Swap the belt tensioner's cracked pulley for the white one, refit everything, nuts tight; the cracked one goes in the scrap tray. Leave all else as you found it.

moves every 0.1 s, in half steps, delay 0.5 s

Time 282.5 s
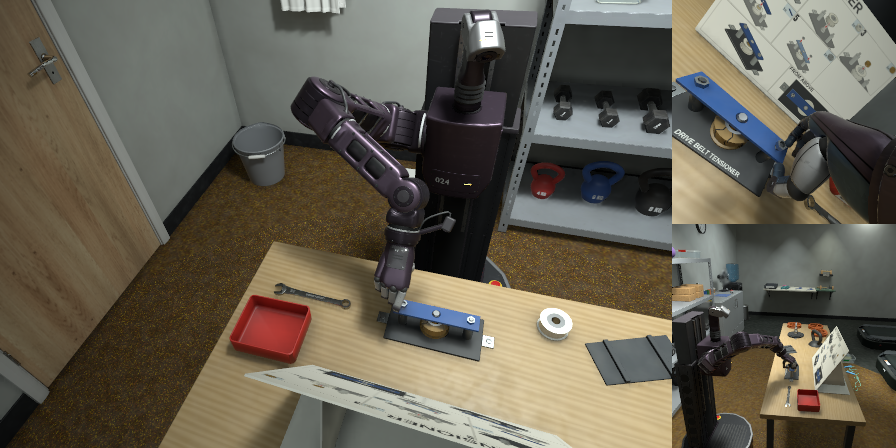C545 R518678374501600500469500405015t514521591i513562593m505537562r492533556l482533550e484614445

R458498519
R474502535e477490530
R504502547t496502499
R532498531t499501499
R545498504
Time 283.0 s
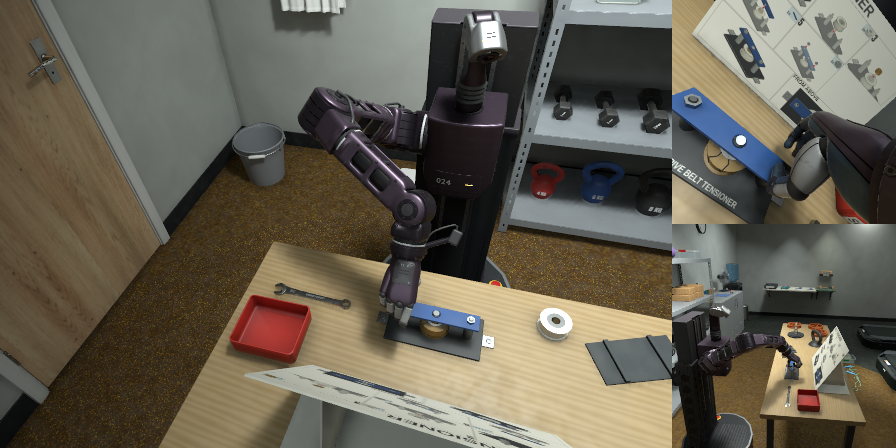C545 R516679368501600500469500405015t519520591i514558591m505537562r492533556l482533550e482617444

R548500487t501500500
R551500482
R527500467i501495499
R495498455
R471500471
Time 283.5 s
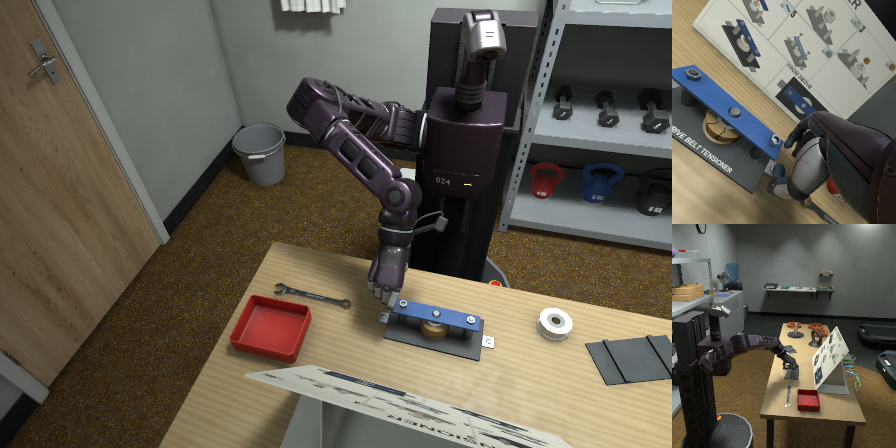C545 R515679376500600499469499405013t514521590i514558591m505537562r492533556l482533550e480614448

R462500498
R457498513
R459498517e475498525
R488502516t495504499
R528502515
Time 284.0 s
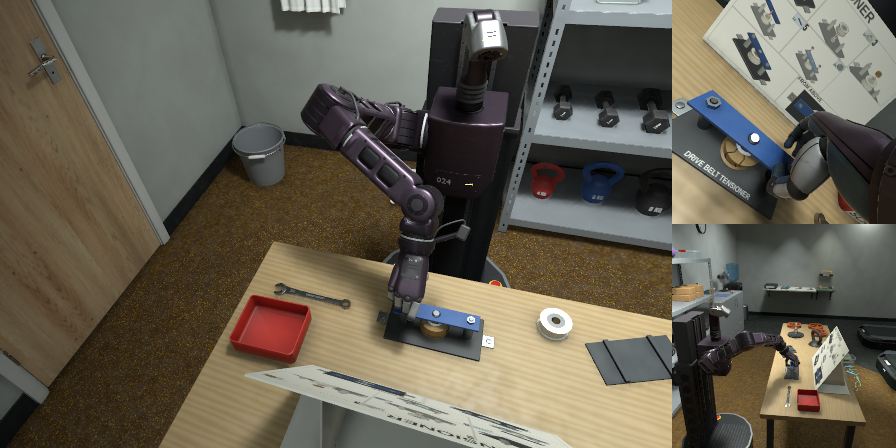C545 R519679368500600500469500405013t514521590i514557591m505537562r492533556l482533550e485617442

R536498510
hold
hold
hold
hold
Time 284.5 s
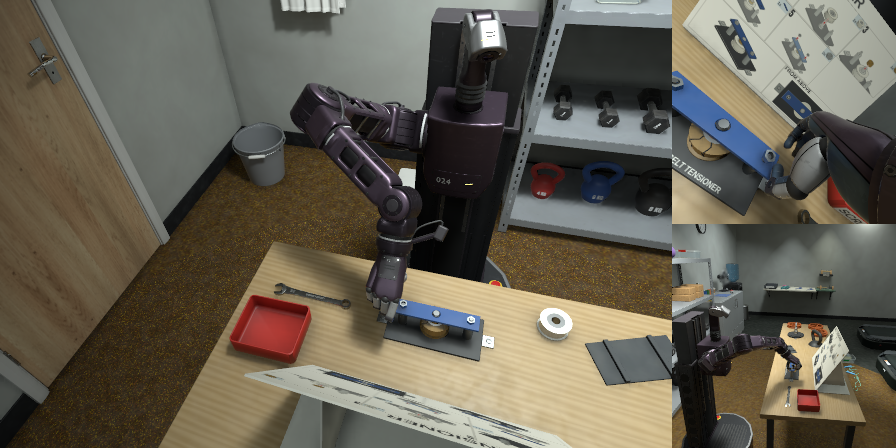C545 R513679371501600500469500405013t514521590i514557591m505537562r492533556l482533550e481616446

hold
R502500501500514500500
R502502501500528500500
R503502502500534500500
R502500501502534501500
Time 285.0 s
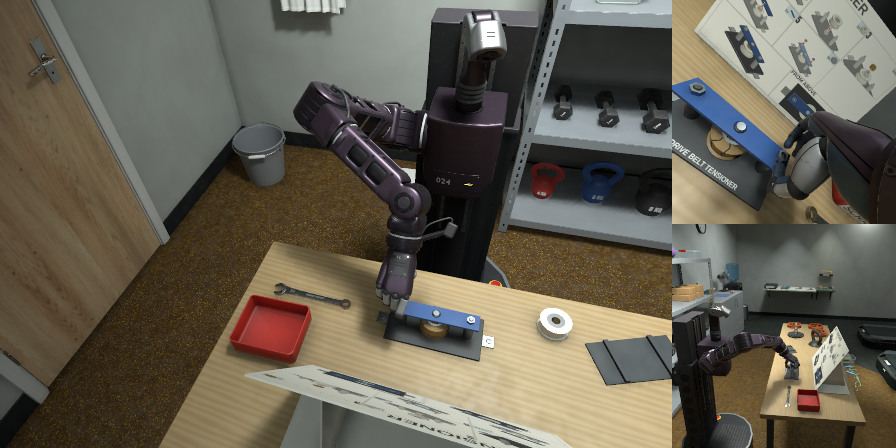C545 R516679372500600500469500405013t514521590i514557591m505537562r492533556l482533550e482615446

R502500501501534503500
R502502501499528502500
R502500501500518500500
hold
hold
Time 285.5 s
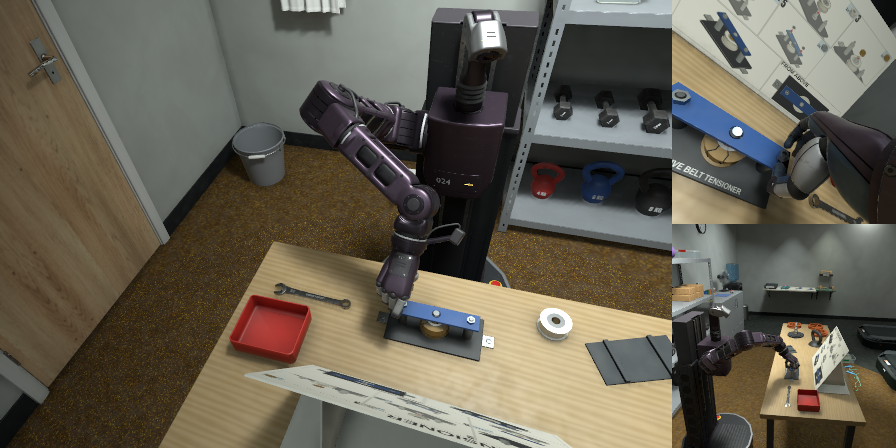C545 R516679372501600500449500414013t514521590i514557591m505537562r492533556l482533550e487614443

hold
hold
Rt500503500i500495500
hold
Rt501503500
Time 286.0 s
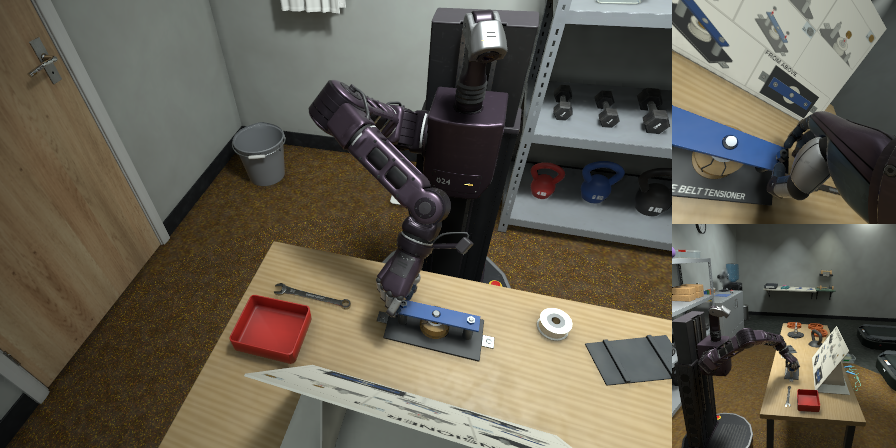C545 R516679372500600500437500422013t514521590i514557591m505537562r492533556l482533550e490613441

Rt501503500i501495500
hold
Rt500503500i501495500
Rt500498500i500499500
Rt500500499i500498499m500500499r500501499l501500499
Rt500503498i500496497m500500497r500500497l501500498
hold
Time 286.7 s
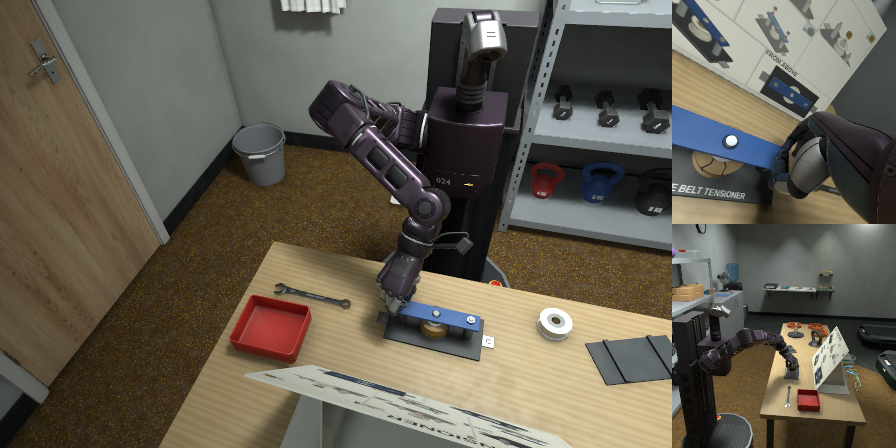C545 R516679372500600500437500422005t515526590i515551592m505537562r492533556l482533550e490613441

Rt500504499i501495498m500500497l501500498
Rm500500497r500500498l500500498
Rr500500498
Ri501495498m500500497r500500498l500500498
Rt501504499r500500498
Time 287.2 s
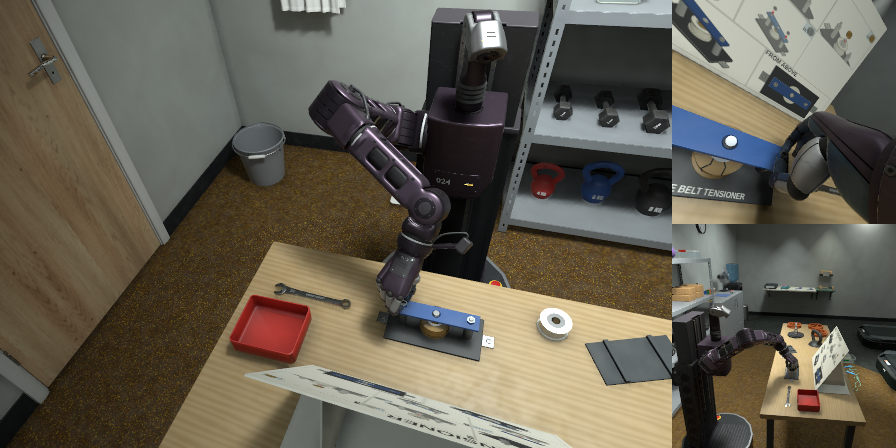C545 R516679372500600500437501422003t515527589i515549591m505537560r492533554l482533549e490613441

Rm500500498r500500498l500501498
Rm500500498r500500498
hold
R503500502499496502500m500501498r500501498l500501498
R503500502499484502500
R502498501500470500500
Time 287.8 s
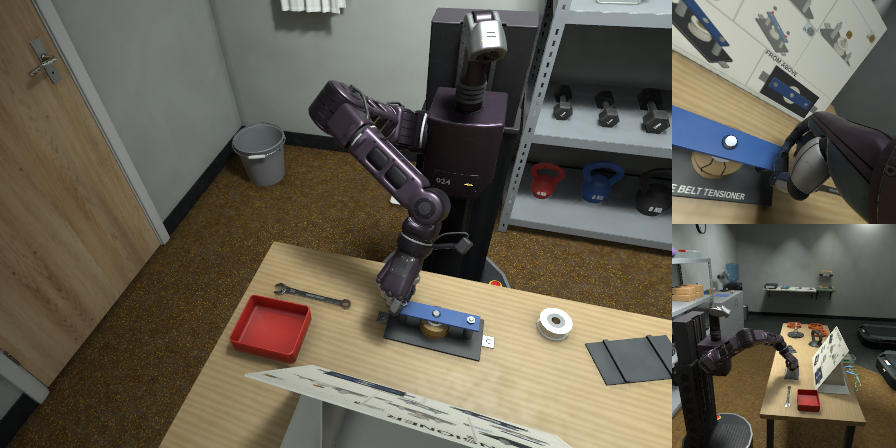C545 R516679372500600500437501422003t515527590i516549591m505537556r492533551l482533546e490613441

R502498501500464500500e473506517
R502496501500464500500r500501499
R504490500500478500500
R507484504500492500500
R515488521500496500500
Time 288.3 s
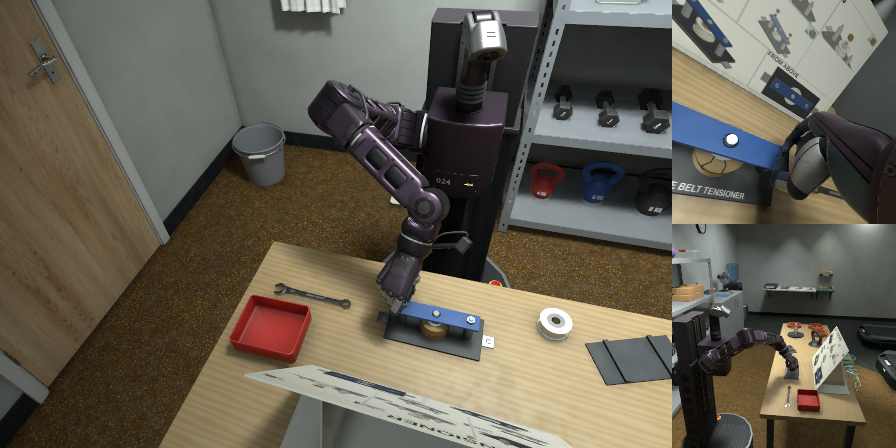C545 R516679372500600500443500418003t515528590i516549591m505538553r492534548l482535543e487614442

R524498538500496500500r499501500
R529508548500494500500
R534516551
R535522550500496500500
R535526547500496500500e508490502
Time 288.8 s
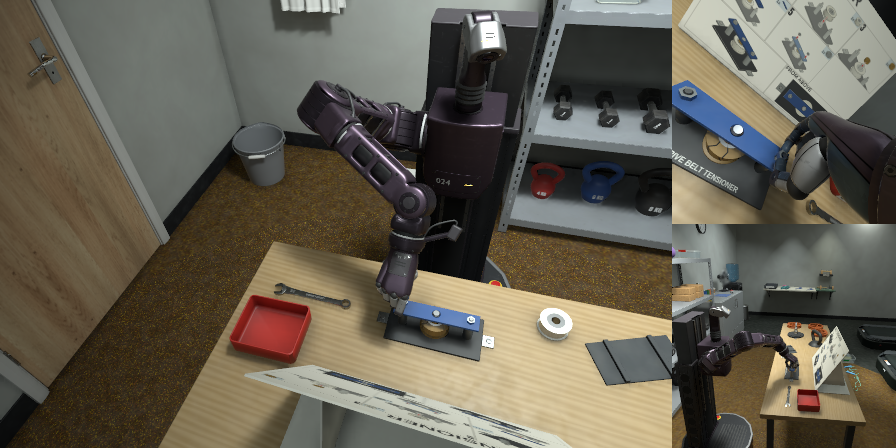C545 R516677372500600500462500408003t515527590i516549591m505538553r492535547l482535543e484614446

R533532546500496500500e511492497
R529538544500496500500e510498492
R523544535502496501500
R515546521503496499500
R510538511
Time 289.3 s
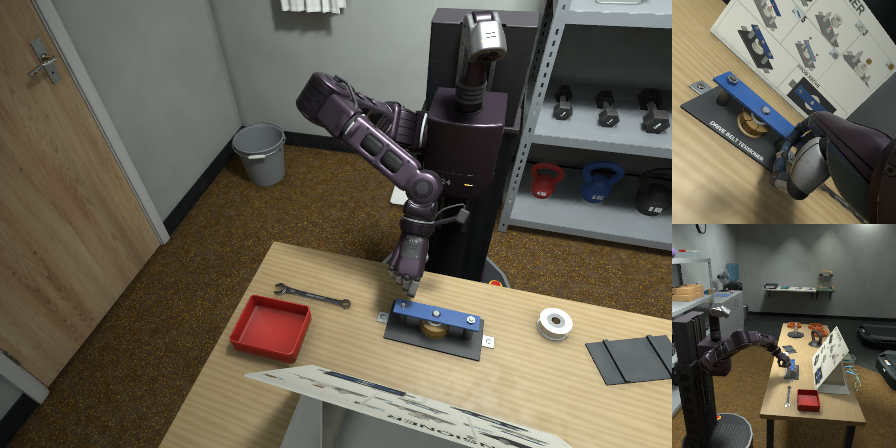C545 R524681385500600500466500406003t515527590i516549591m505538553r491536547l482535543e484611448

R504524505
R503512502
hold
hold
hold
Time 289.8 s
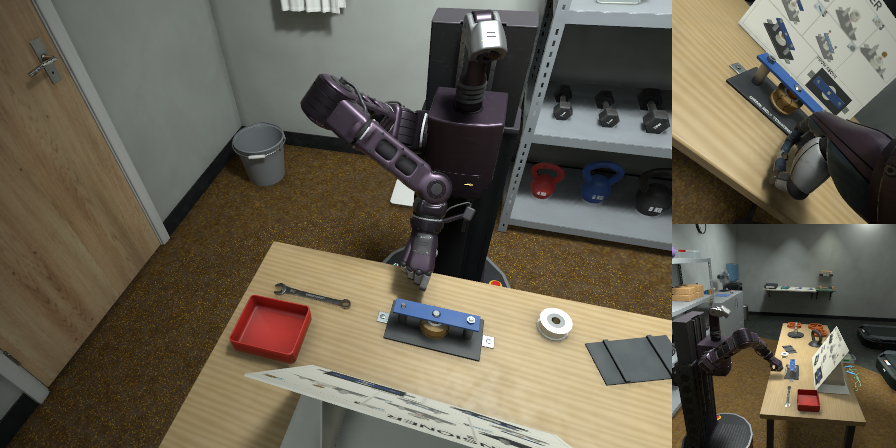C545 R530692393500600501469501405003t515527590i516549591m505538553r491536547l482535543e486613444

hold
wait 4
R500500500
R500500500499500502500
hold
hold
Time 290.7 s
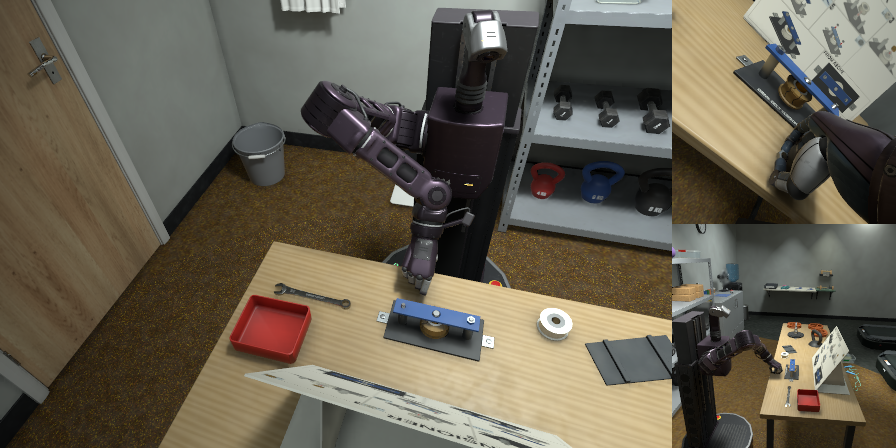C545 R530694394500600501469501405003t515527590i516548591m505538553r491536547l482535543e486614443

Rt500503499i500497499
Rt500501500i500499500
Rt500499500i500501500
Rt500497500i500503500
Rt500495500i500505500
Rt499493500i499509500m500499504r500500503l501498502
Rt499497500i498510500m500499506r500499503l500498505
Ri498508500m500499506r500498506l500499504
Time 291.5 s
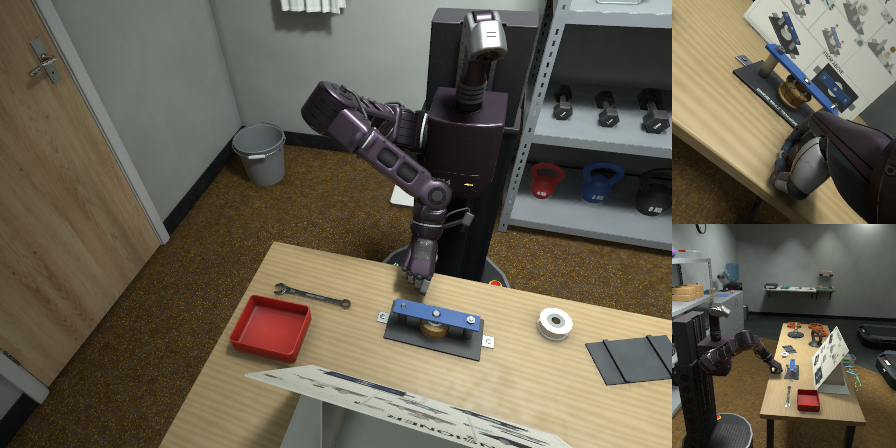C545 R530694394500600500469500405004t515526591i515549592m505538553r491536547l482535543e486614443

R502498501i499505500m500500505r500500503l500500502
R500490500r500500503l501500501
R502476497i500499500m500500502l501500501
R510454480i500497500r500500502
R519438462m500500501l500500501
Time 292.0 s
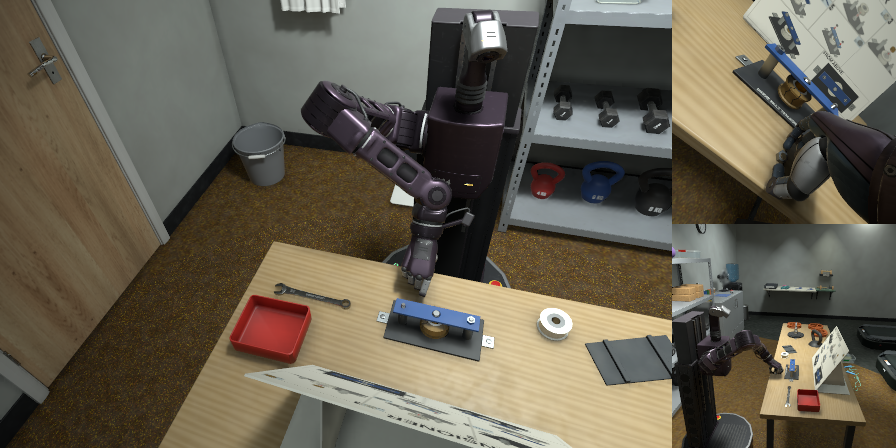C545 R530694394500600500469500405015t514520590i514558591m505537558r491535550l482533546e486614443

R526440438i500498500l500500501e533484492
R532452421r500500501l500500501e543494475
R536466410l500500501e546512460
R538476411r500499501e536534449
R532490425e529538452
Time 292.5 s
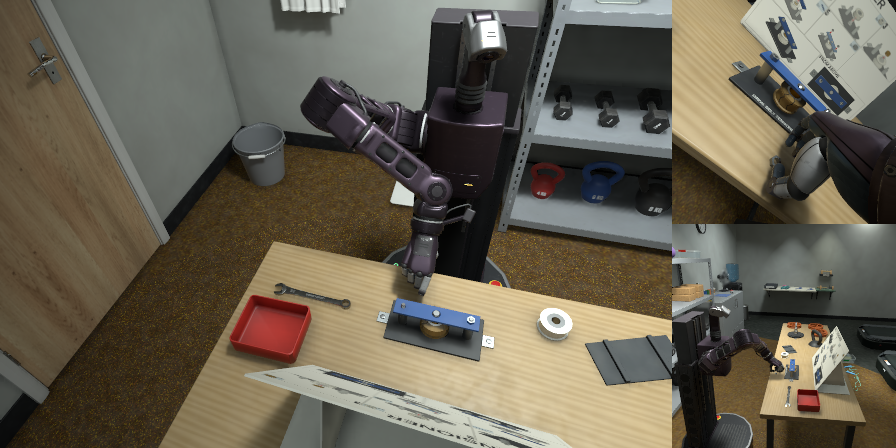C545 R530687391500600500469500405014t514521590i514559591m505537562r491534554l482533548e487611445

R523500444
R513508468
R506514490
hold
R501504503
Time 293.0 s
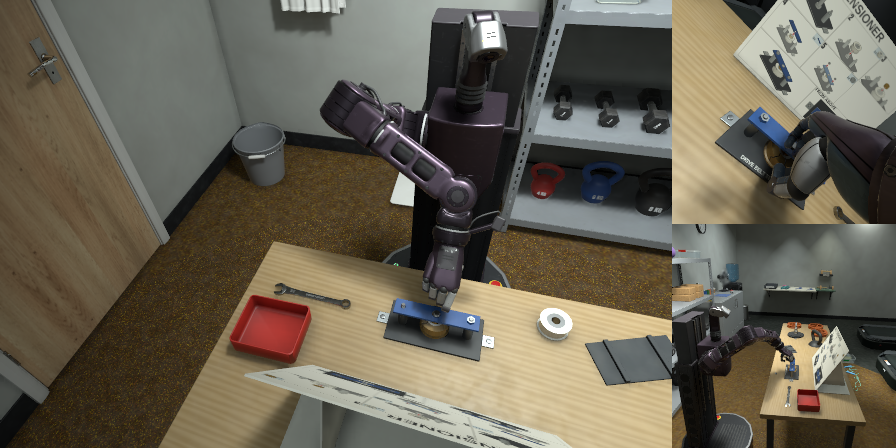C545 R538677370500600501469501405014t514521590i514558591m505537562r491534555l482533549e497615435

hold
hold
hold
hold
hold
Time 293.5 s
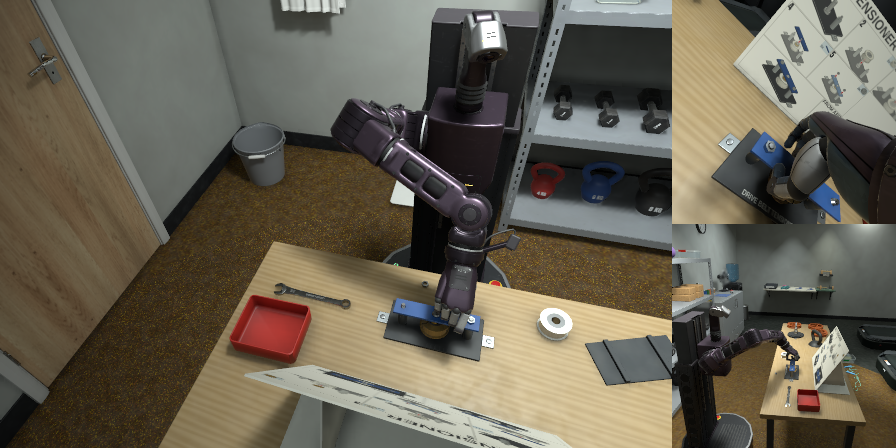C545 R541679364500600501469500405014t514521590i514558591m505537562r491534556l482533550e500618432

R506500513
R511500523
R526498516
R540498499
R548500487
R551502482
R534504464i501495499
R499500452500500500500
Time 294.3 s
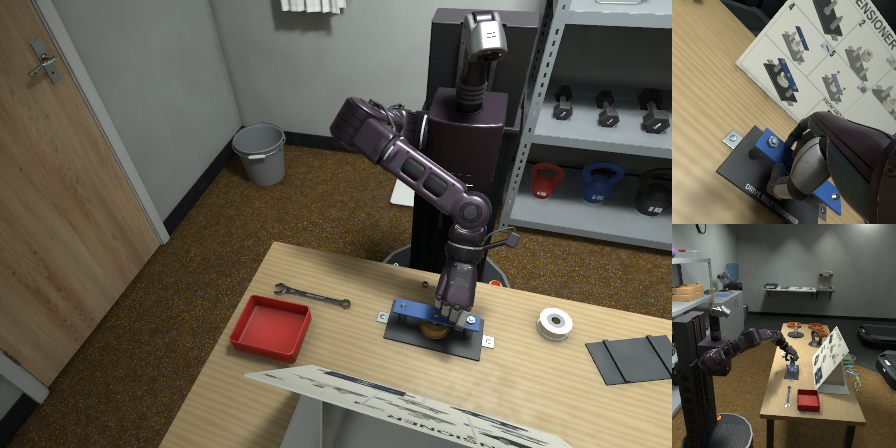C545 R542680367500600500469500405014t514521590i514558591m505537562r491534556l482533550e501617432

R469498470i500499500
R459500498
R456498515
R455500520
R471502536t494500500
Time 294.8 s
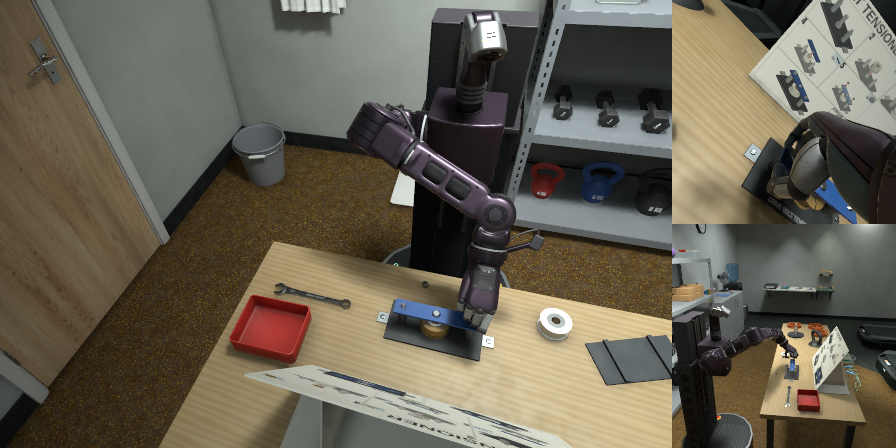C545 R550679360499600501469500405014t514521590i514558591m505537562r491534556l482533550e508621427

R494502548e485474524
R527500533t497501499
R545498507t499501500
R549498488
R552500480
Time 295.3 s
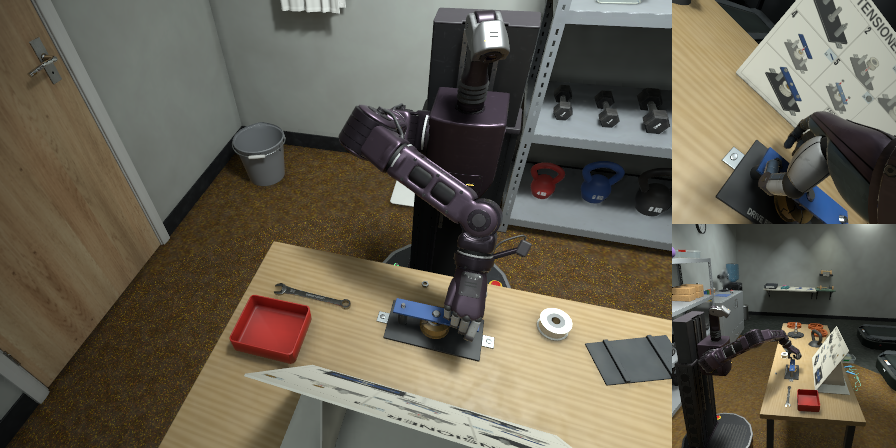C545 R541679361500600500469500405015t518519591i514557591m505537562r491534556l482533550e500619431

R536502464
R500500453
R470498472
R459500498
R456498515
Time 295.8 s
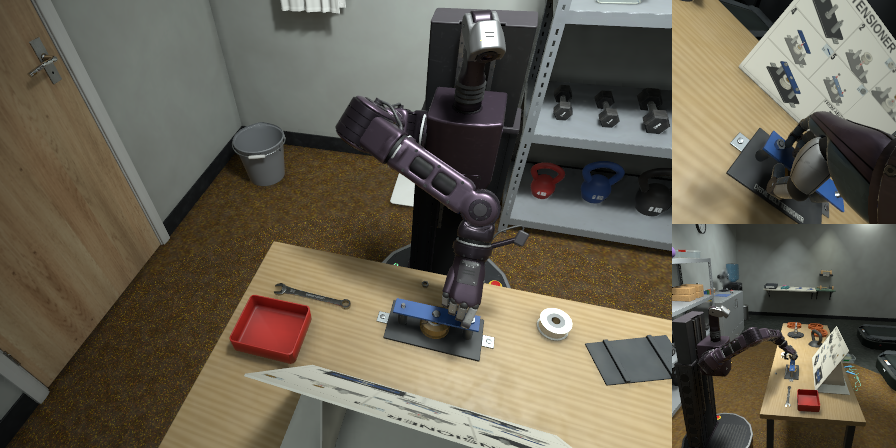C545 R547679365500600500468500405015t514521590i514561592m505537562r491534556l482533550e506618430

R455500520t497500500
R469502535t492500500
R491502549t490503499
R527498533t497501499
R546498505t500501500
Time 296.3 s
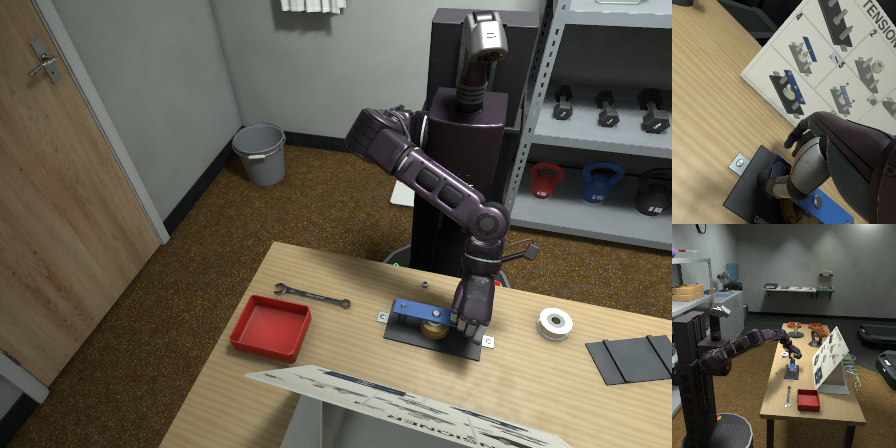C545 R545679359500600500469500405014t519521590i514558591m505537562r491534556l482533550e504620429

R551500489t501500500e544500485
R551502482
R533502466t501500500
R498500454
R468500471
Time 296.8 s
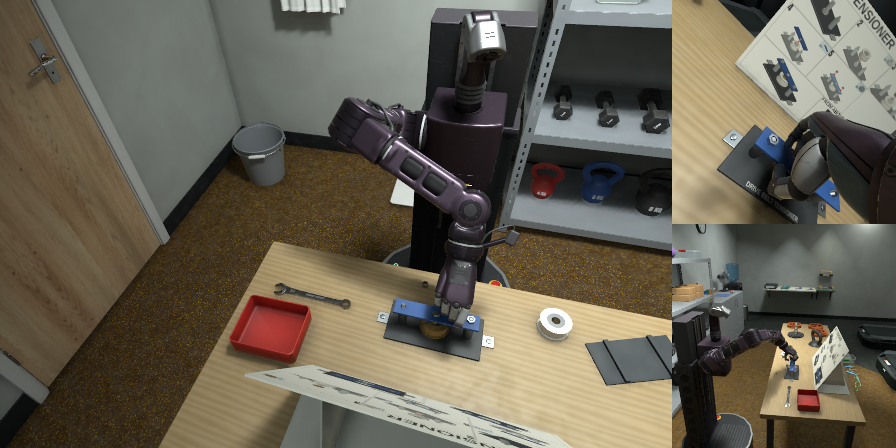C545 R544679366500600500469500405013t513521590i514558591m505537562r491534556l482533550e502617432

R459500498
R457498513
R455498520
R469502535t494500500
R494502548t492503499
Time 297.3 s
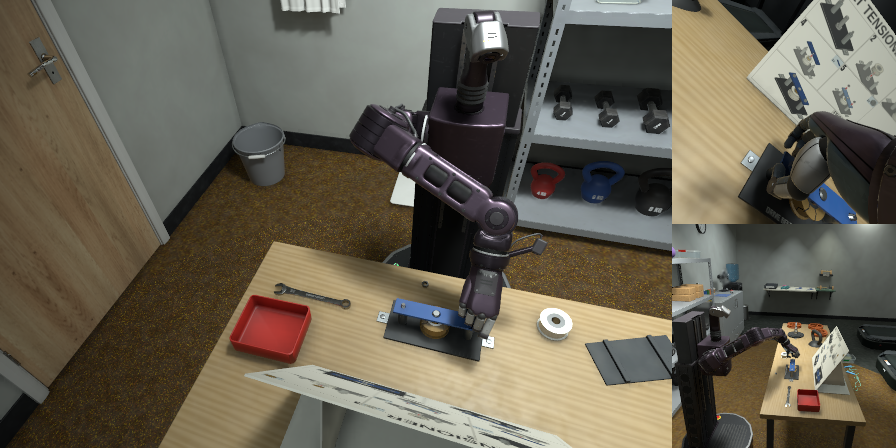C545 R549679358500600501469501405013t514521590i514558591m505537562r491534556l482533550e507621428

R529498534t498501500
R545498507
R551500489
R549500481
R531502465e535512481
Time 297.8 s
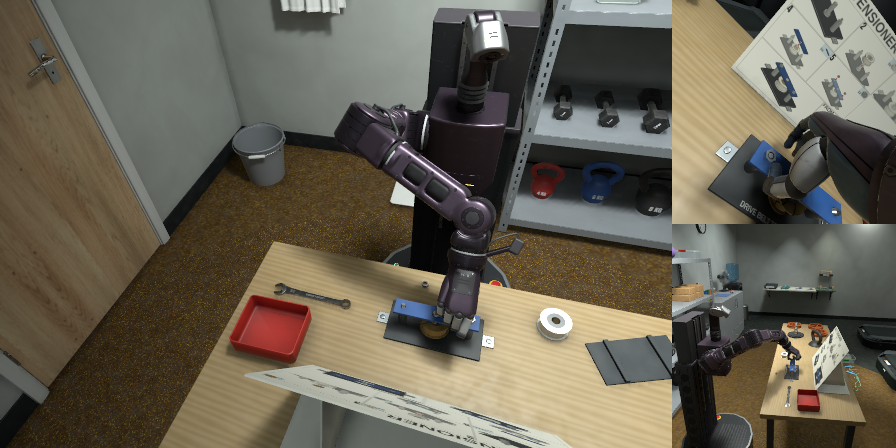C545 R540679364500600500469500405014t515520590i514558591m505537562r491534556l482533550e499618432

R498500454
R470498472
R459500498
R457498513
R455500520
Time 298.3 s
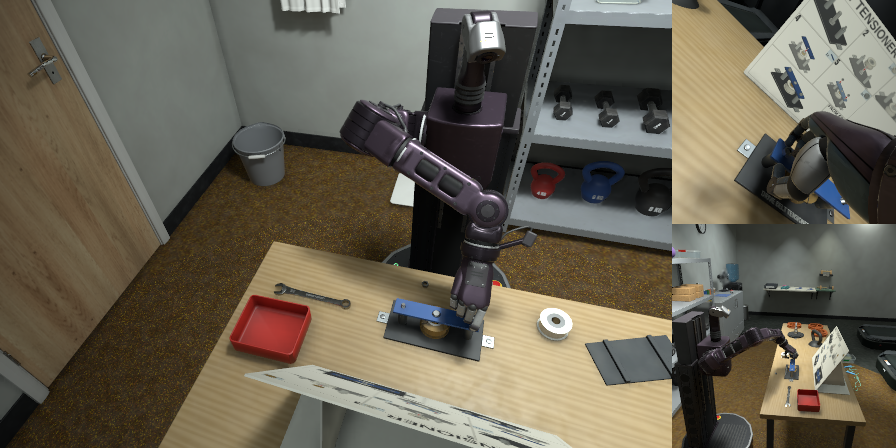C545 R550679363500600501469500405014t514521591i514559592m505537562r491534556l482533550e508619428

R469502535t494501500
R494502548t493503499
R529498534t498501499
R546498505
R549500488t501500500
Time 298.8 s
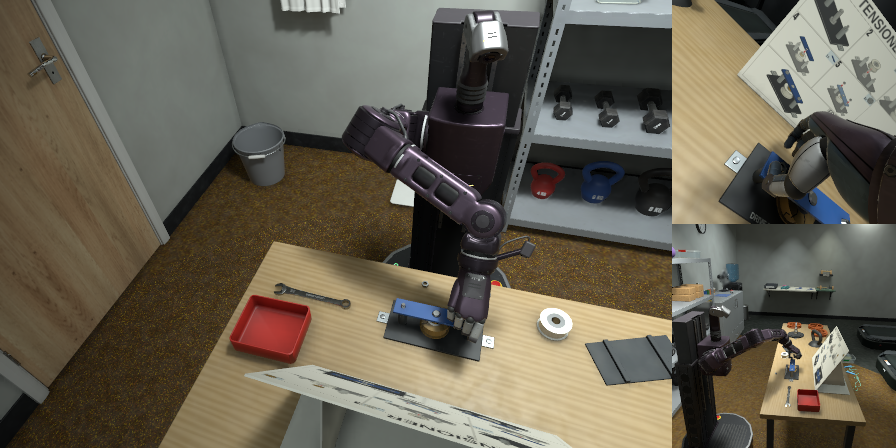C545 R544678360500600500469500405016t521519591i514558591m505537562r491534556l482533550e502619430

R551500482
R533502466
R498500454
R469500470
R459500498
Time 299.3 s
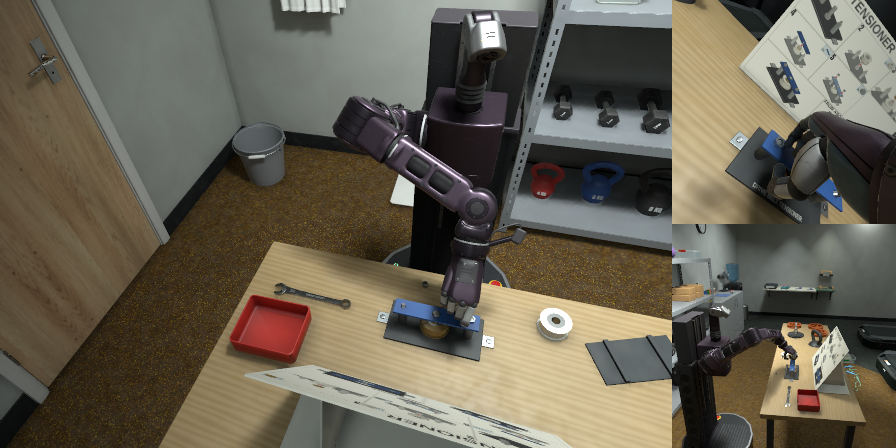C545 R545678366500600500468500405015t513521590i514560592m505537562r491534556l482533550e504617431

R457498513e463488518
R455500520
R471502536t492501500
R491502549t490503499
R527500533
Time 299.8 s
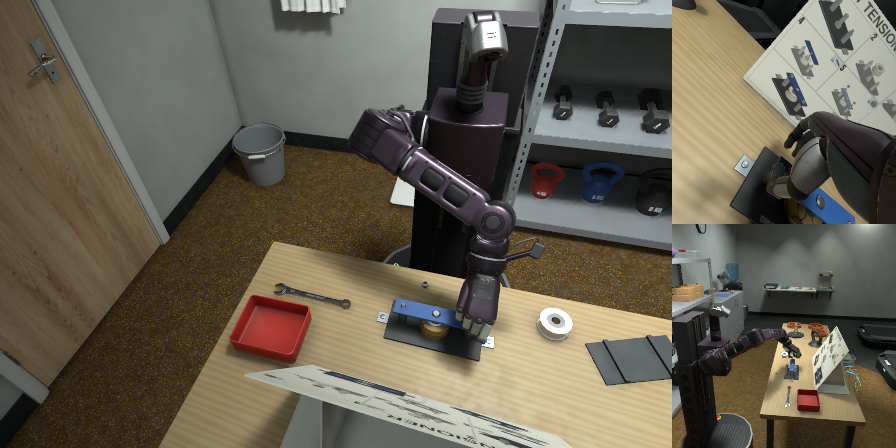C545 R547679358500600501469501405013t515521590i514558591m505537562r491534556l482533550e505621428

R545498507t500500499
R551500489t501500500
R551500482
R533502466
R498500454
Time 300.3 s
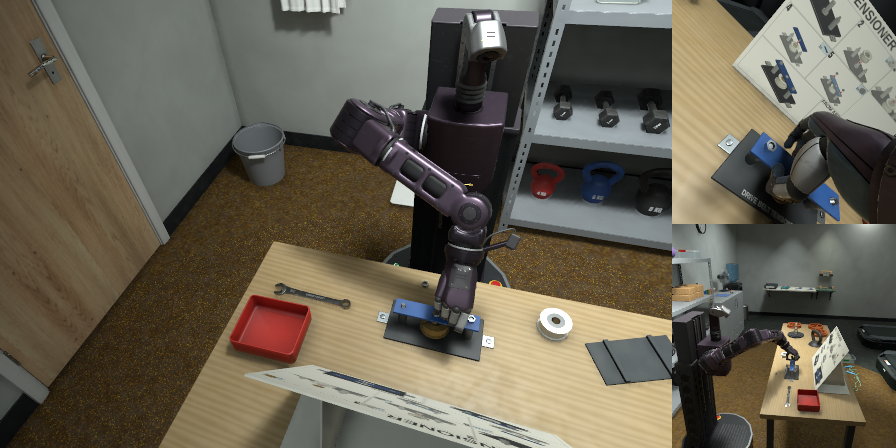C545 R541679366500600500469500405013t513521590i514558591m505537562r491534556l482533550e500617432

R469500470
R459500498
R456498515
R459498517
R485500517t494500500e490488513
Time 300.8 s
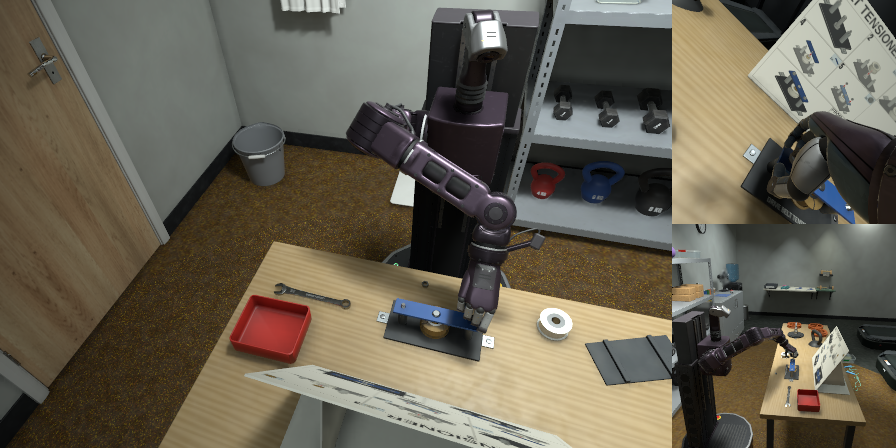C545 R550679360500600501469500405013t514521590i514558591m505537562r491534556l482533550e508620427

R517502515t493502499
R530502512
R517498506t499501500
hold
Rt501500500
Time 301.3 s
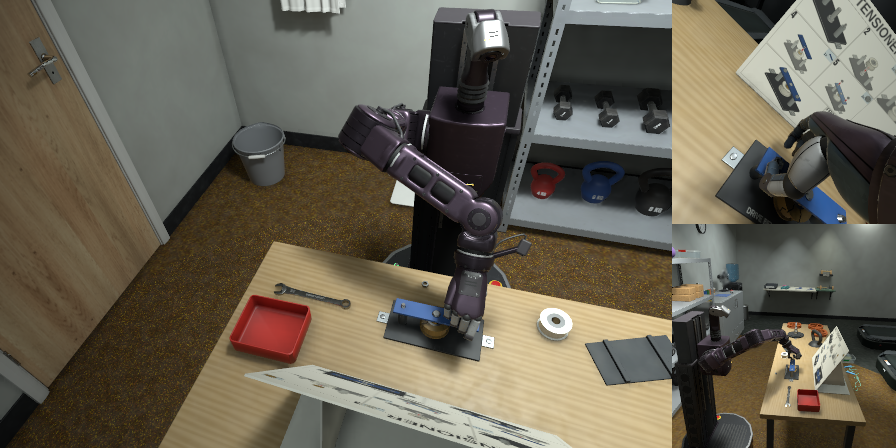C545 R542678361500600500469500405015t517520591i514558591m505537562r491534556l482533550e501619430

hold
hold
hold
R487498520
R479498534
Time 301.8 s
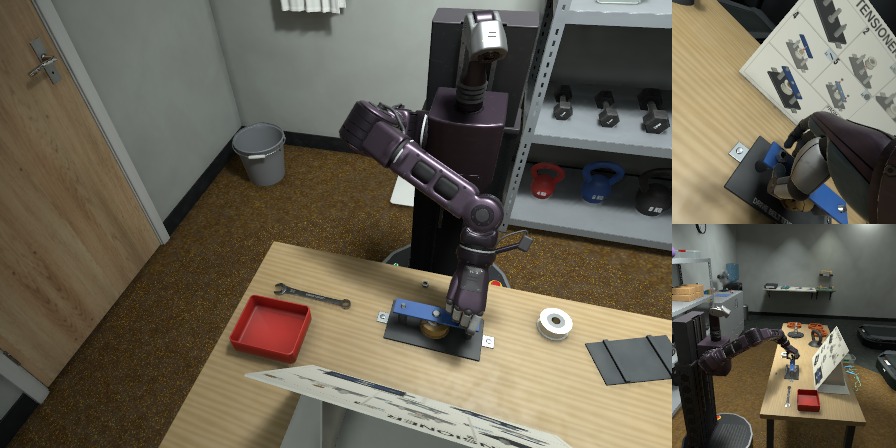C545 R545679362500600500469500405013t513521591i514558591m505537562r491534556l482533550e504618430

R498498522
R528500501
R547500489
R551500482
R533502466
R498500454
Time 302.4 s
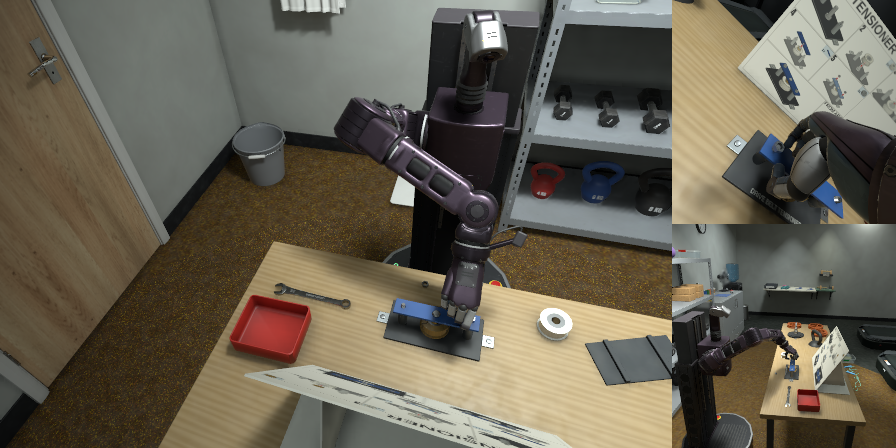C545 R542679366500600500469500405014t514521591i514558591m505537562r491534556l482533550e501617432

R469500470
R459500498
R456498515
R457498521
R472500534
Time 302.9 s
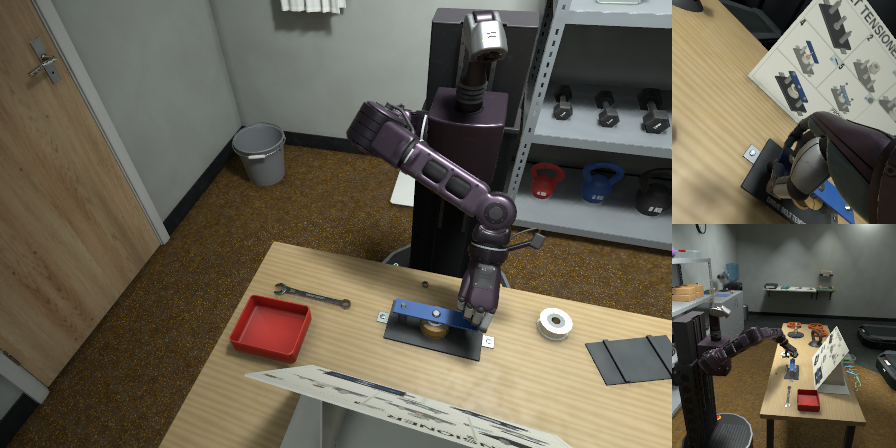C545 R550678361500600501469500405014t514521591i514558591m505537562r491534556l482533550e508620428

R502502546t497502499e489476522
R532498531
R545498507t500501500
R548500490t501500500
R546500486
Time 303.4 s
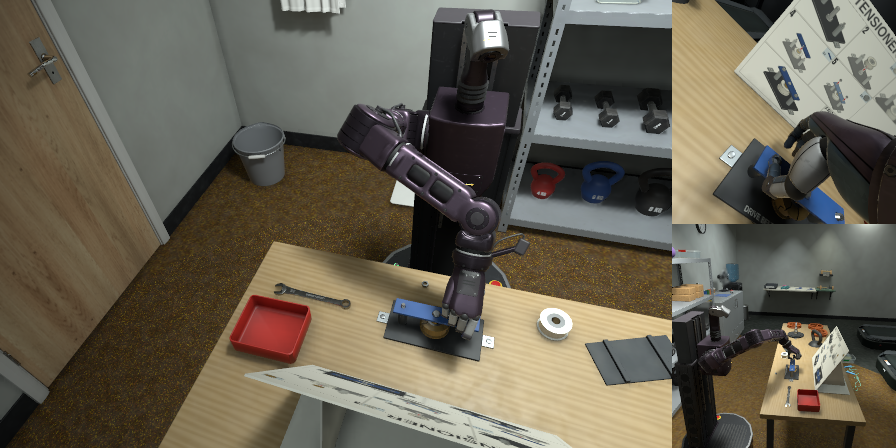C545 R540678361500600500469500405014t515520591i514558591m505537562r491534556l482533550e500619431

R513502487
R473500486
R469500490
hold
hold
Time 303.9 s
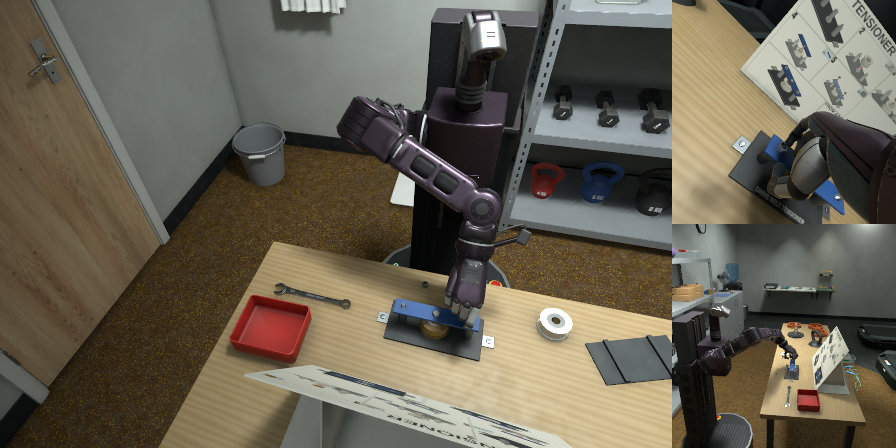C545 R548678365500600500469500405015t514521590i514562592m505537562r491534556l482533550e506617430

hold
hold
hold
R487500520
R478500536
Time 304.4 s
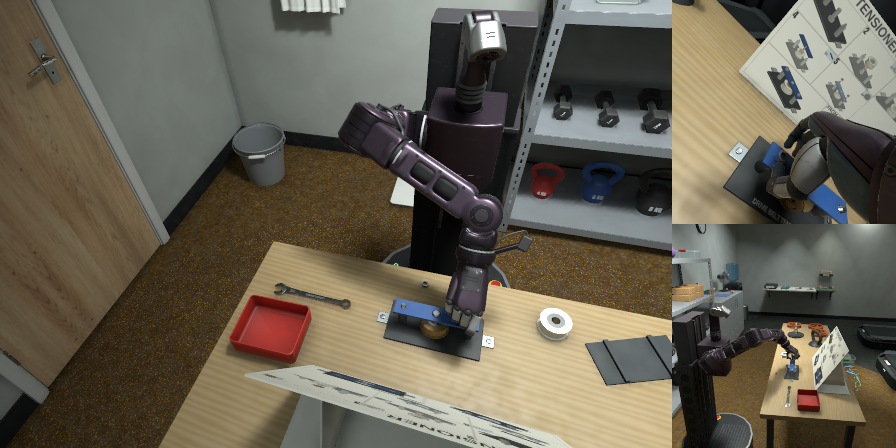C545 R545679362500600500469500405013t515521590i514558591m505537562r491534556l482533550e504619430

R497498524
R529498502
R548500487
R548502483
R526502469i501495499
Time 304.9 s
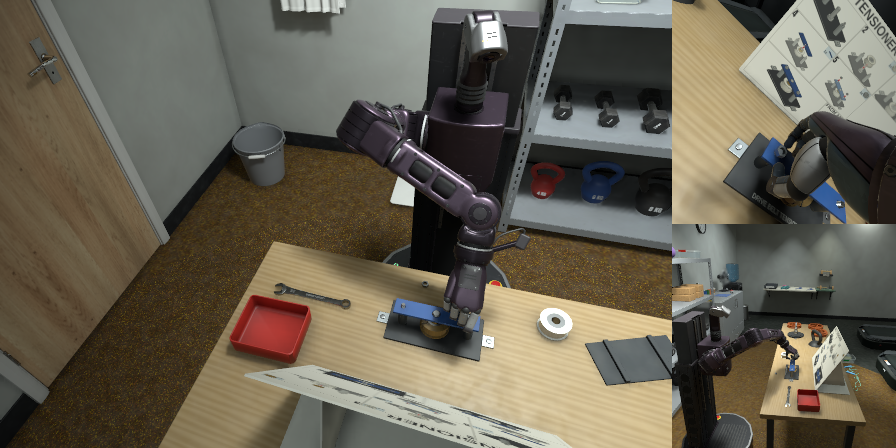C545 R543679366500600500469500405013t515521590i514558591m505537562r491534556l482533550e500617432

R495498455
R472500469
R462500498e475496510
R456498515i500501500
R455498520t497501500
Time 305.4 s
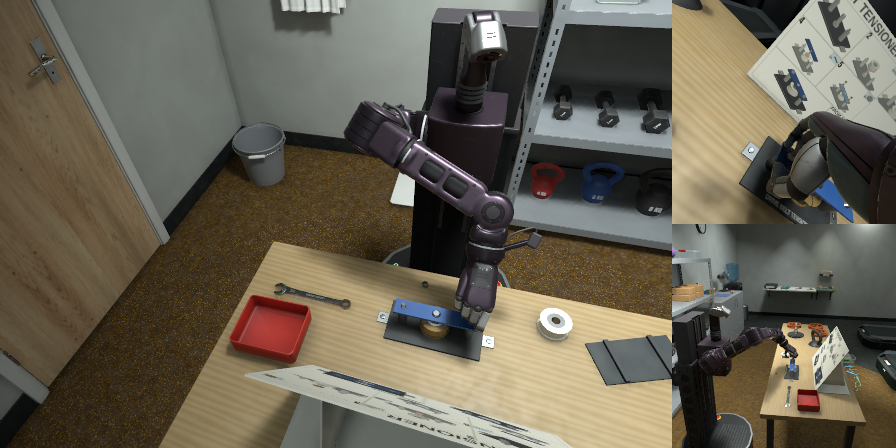C545 R550679362500600501469500405013t515521590i514558591m505537562r491534556l482533550e507619428

R475500534t495504499
R506500548t498502499
R531498533
R544498506t501500500
R549500488
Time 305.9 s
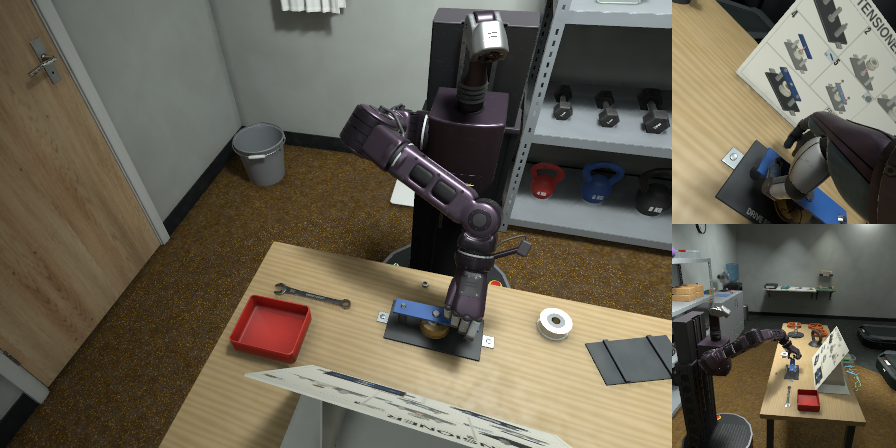C545 R541678361500600500469500405015t515520591i514558591m505537562r491534556l482533550e501619430

R548500483
R527502467i501495499
R496498453
R470500468i500499500
R459500498
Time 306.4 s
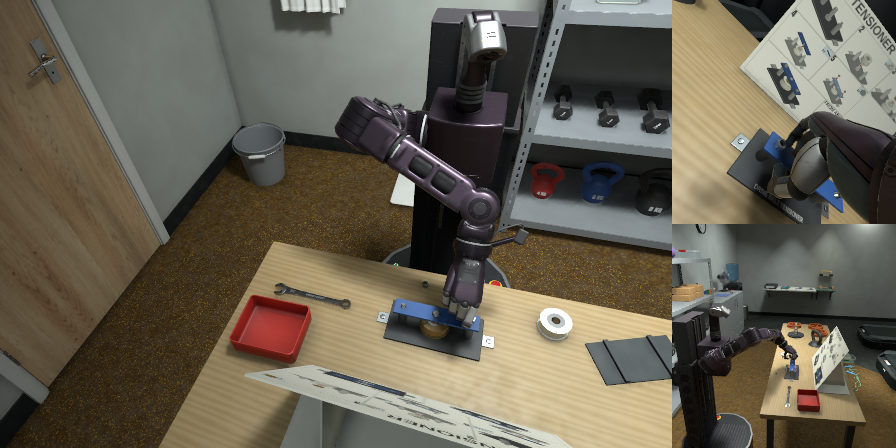C545 R547678365500600500468500405015t514522590i514562592m505537562r491534556l482533550e504617431

R456498515
R457498521e464486520
R472500534t495503499
R504502547t497502499
R532498531t499500500
